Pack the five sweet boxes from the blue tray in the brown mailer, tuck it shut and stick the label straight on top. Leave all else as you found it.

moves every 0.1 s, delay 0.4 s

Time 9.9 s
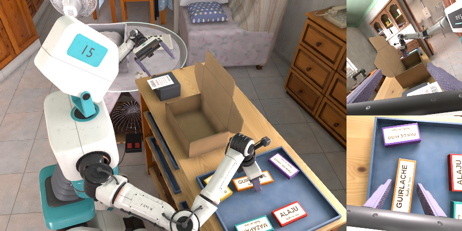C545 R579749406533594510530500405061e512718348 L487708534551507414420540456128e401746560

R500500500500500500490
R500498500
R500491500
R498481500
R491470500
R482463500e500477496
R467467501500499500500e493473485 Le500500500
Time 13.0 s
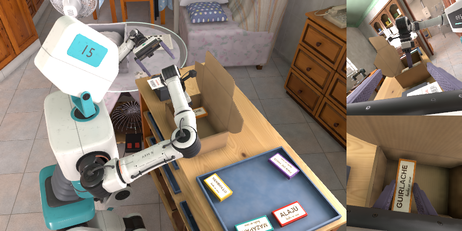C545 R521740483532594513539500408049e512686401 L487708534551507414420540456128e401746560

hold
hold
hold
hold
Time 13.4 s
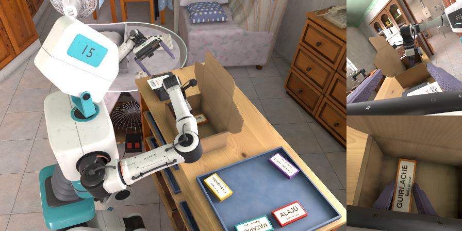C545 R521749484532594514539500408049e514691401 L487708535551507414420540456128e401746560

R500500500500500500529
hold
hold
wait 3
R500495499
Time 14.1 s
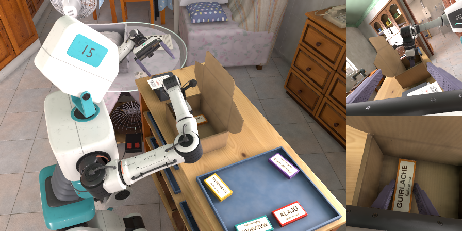C545 R521749484532594514539500408064e514692401 L487708534551507414420540456128e401746560

R499487499
R497474499
R496462499
R496453496
R497450492
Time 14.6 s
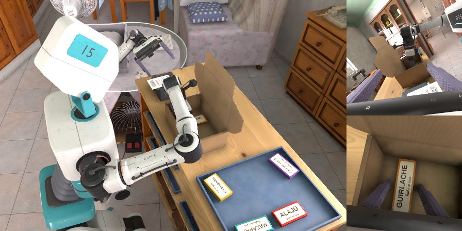C545 R521749483532594514539500408078e514691401 L487708534551507414420540456128e401746560

R503459481
R510475465e501488468
R515488453
R517496449500501500500
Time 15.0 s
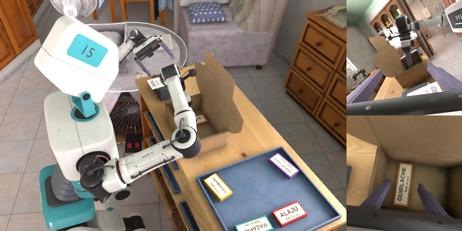C545 R520733482532594514539500408078e512684401 L487708535551507414420540456128e401746560

R517500449
R517501450499501501500
R518501450499501501500
R518501449
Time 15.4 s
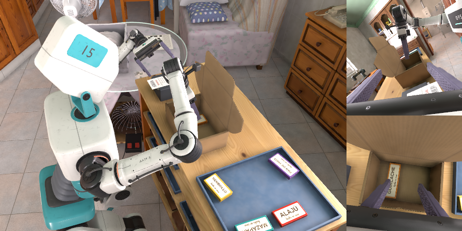C545 R524720468532594514539500408078e512678388 L487708534551507414420540456128e401747560

R518502449499501500500
R518503450499502500500
R519504450
R520505450
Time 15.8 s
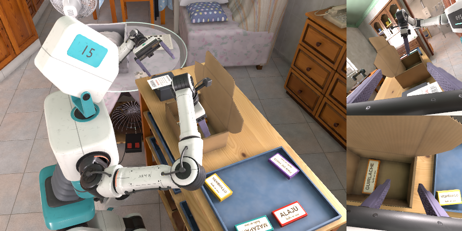C545 R532720446532594514538501407078e513683366 L487708535551507414420540456128e401747560

R520507451499501501500
R521510452e482512468
R522511453500501500500
R522511453500502499500
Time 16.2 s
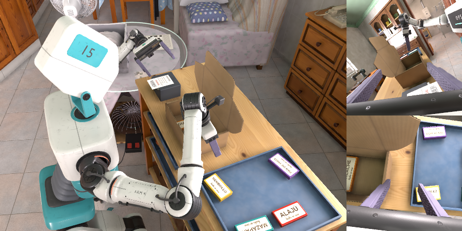C545 R540721424532594513536500407078e509689347 L487708535551507414420540456128e401747560

R523512453
R523512453499501500500
R522512453
R522512453500501500500
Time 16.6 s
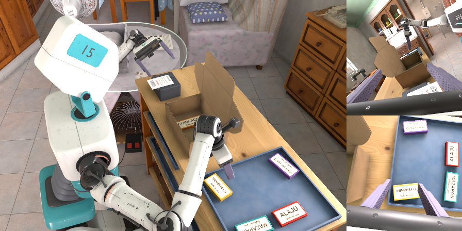C545 R550725402531594513536501407078e501696332 L487708535551507414420540456128e401746560

R522511454
R521511457499501499500
R517509465499502499500
R511506475
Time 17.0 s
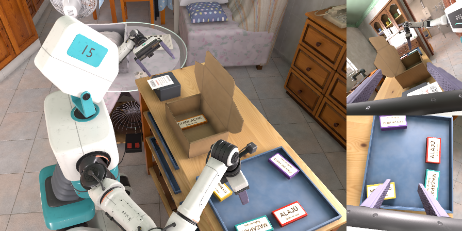C545 R560731381531594512534500406078e494701324 L487708535551507414420540456128e401746560

R507503486
R503501494
hold
hold
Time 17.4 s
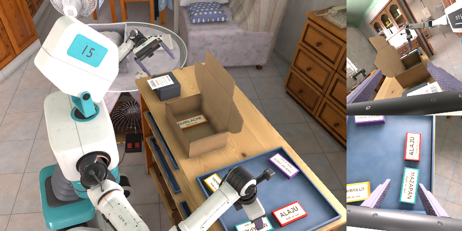C545 R569736363532594511533500405078e490704320 L487708534551507414420540456128e401746560

hold
R500507501
R500515502
R500521501
R500522501
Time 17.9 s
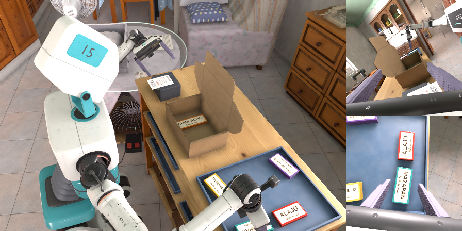C545 R571737359532594511532500405078e489704319 L487708534551507414420540456128e401746560

R500520501
R500515500
R500508500
hold
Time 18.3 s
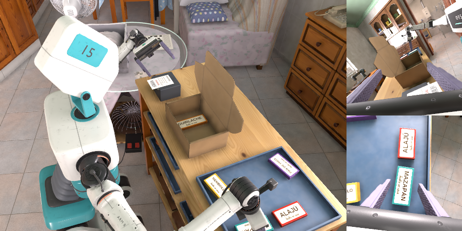C545 R571742359532594511532500405078e488706318 L487708535551507414420540456128e401746560

hold
R500500500
R500500500500500500468
hold
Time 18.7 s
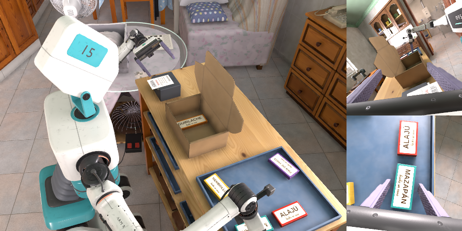C545 R571749360532594511532500405078e487707317 L487708534551507414420540456128e401746560

hold
hold
hold
hold
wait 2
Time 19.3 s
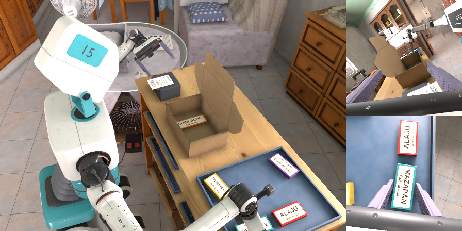C545 R571749360532594511532500405054e487707317 L487708534551507414420540456128e401746560

R500499500
R500491500
R499481501
R495471509e507491506
R491466519e508488507
R484472533500499500500
R479482543
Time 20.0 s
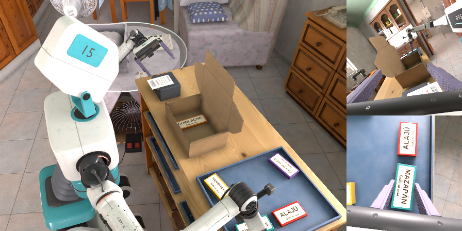C545 R571746360532594511532500405054e487707318 L487708534551507414420540456128e401746560

R478487548500499501500
R477487549
R477487548500498500500
R477487548
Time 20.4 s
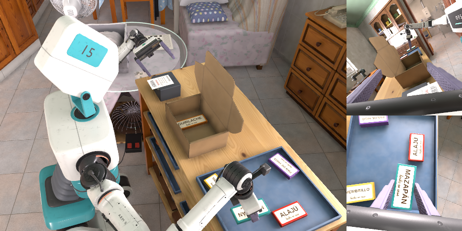C545 R566734371532594511533500405054e490703320 L487708534551507414420540456128e401746560

R477488548e517485522
R478488548501499501500e517483525
R478488549501498501500e517484528
R479489549
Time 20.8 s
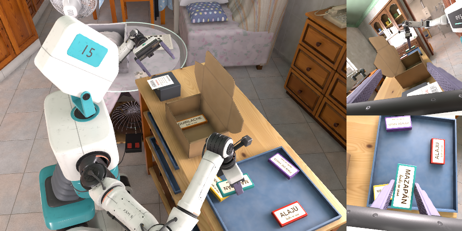C545 R555728392532594511534499406054e497700327 L487708534551507414420540456128e401746560

R481492550500499500500
R483494552500498500500
R485496553
R487497553501499500500
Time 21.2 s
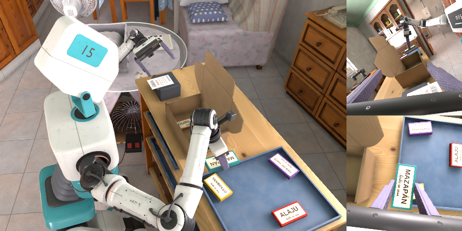C545 R545723413531594512536500407054e504693338 L487708534551507414420540456128e401747560

R488499553
R489502552501498499500
R491513548e504496538
R494527540
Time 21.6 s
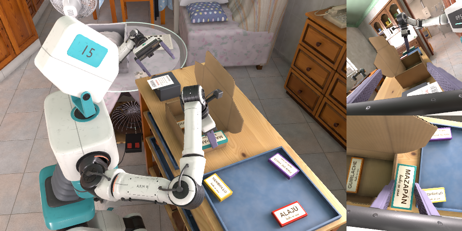C545 R537721436531594512537499407054e512686356 L487708534551507414420540456128e401747560

R499540524
R503548510
R504543503
R503534501
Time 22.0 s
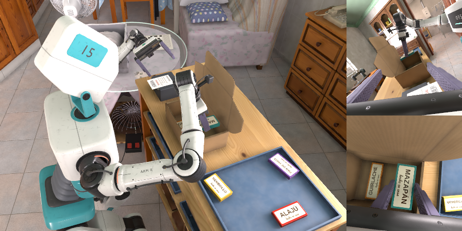C545 R532725458531594513539499408054e514683376 L487708535551507414420540456128e401746560

R502524499
R501516499
R500508500
hold
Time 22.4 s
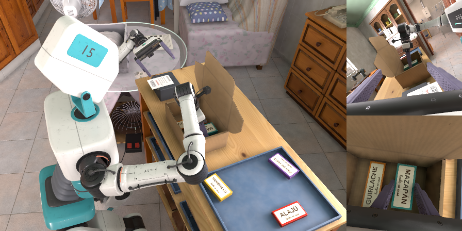C545 R533743463531594513539500408054e517691380 L487708534551507414420540456128e401746560

hold
hold
hold
R500499500500500500527
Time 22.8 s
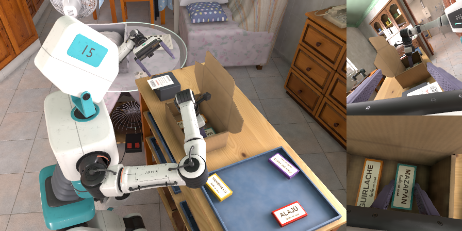C545 R534750463531594513539500408054e518695380 L487708534551507414420540456128e401746560

hold
hold
R500500500
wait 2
R500499499
R499492499
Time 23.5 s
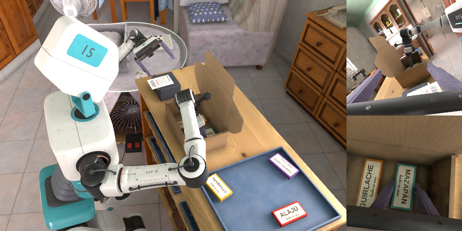C545 R534749463531594513539500408065e518695380 L487708534551507414420540456128e401746560

R498481499
R497468499
R496457498
R496451494
